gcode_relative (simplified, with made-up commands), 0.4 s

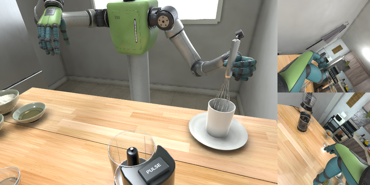R 588 0 313, 0 0 -100, 90 43 0, 96, tips 15 -12 123, 21 106 124, 4 106 125, -13 107 122, -28 104 102. L 465 576 258, 85 -49 18, -49 -87 -6, 15, tips 16 -34 123, 23 -64 125, 6 -63 124, -10 -43 56, -22 -41 51. Camera 1043 566 484, -75 -42 -51, -45 89 -7

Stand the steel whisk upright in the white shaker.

T2 G91 G1 X-7.7 Y0.2 Z-42.6 A-0.1 B-3.5 C0.1 S0.4
